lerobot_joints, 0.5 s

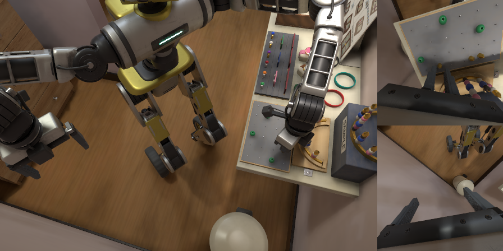R joints 36 115 -8 120 -56 104 -155, 252 -392 272, 0 0 -100, 0 100 0, 110. L joints 102 30 -112 89 -79 75 -112, 485 136 53, 0 0 -100, -20 98 0, 20. Torso joints 354. Base. Camera 627 -238 812, -43 20 -88, 56 82 -9
{"right_j1.pos": 35.8, "right_j2.pos": 115.1, "right_j3.pos": -7.7, "right_j4.pos": 120.3, "right_j5.pos": -56.2, "right_j6.pos": 104.0, "right_j7.pos": -155.2, "right_grip.pos": 100, "left_j1.pos": 101.8, "left_j2.pos": 29.9, "left_j3.pos": -111.9, "left_j4.pos": 89.4, "left_j5.pos": -79.4, "left_j6.pos": 74.7, "left_j7.pos": -112.4, "left_grip.pos": 18, "t1.pos": 354.2, "forward.pos": 0.0, "left.pos": 0.0, "turn_left.pos": 0.0}

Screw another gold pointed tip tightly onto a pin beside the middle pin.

{"right_j1.pos": 35.8, "right_j2.pos": 115.1, "right_j3.pos": -7.8, "right_j4.pos": 120.3, "right_j5.pos": -56.2, "right_j6.pos": 104.0, "right_j7.pos": -155.2, "right_grip.pos": 100, "left_j1.pos": 100.6, "left_j2.pos": 30.0, "left_j3.pos": -112.1, "left_j4.pos": 89.5, "left_j5.pos": -80.3, "left_j6.pos": 73.2, "left_j7.pos": -111.9, "left_grip.pos": 18, "t1.pos": 354.2, "forward.pos": -0.3, "left.pos": 0.0, "turn_left.pos": 0.0}
